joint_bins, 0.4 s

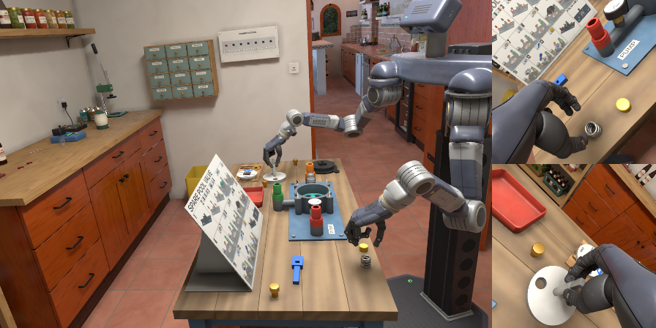R joints 83 52 -73 92 46 -67 8, 492 -446 68, 0 0 -100, 98 -18 0, 7, tips 15 35 124, 23 57 125, 6 57 126, -10 43 56, -22 42 51. L joints 52 23 -28 105 43 -99 -42, 448 285 75, 0 -1 -100, -81 58 0, 38, tips 15 -21 124, 24 -73 126, 6 -73 126, -10 -40 66, -22 -39 59. Torso joints 567. Base. Camera 923 1073 659, -18 -92 -34, -97 23 -10

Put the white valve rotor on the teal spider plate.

128 128 128 128 128 128 128 0 128 128 128 128 128 128 128 128 128 128 128 128 128 128 128 131 115 128 121 122 141 114 100 128 128 128 128 128 128 128 128 128 128 128 128 128 128 128 128 128 128 128
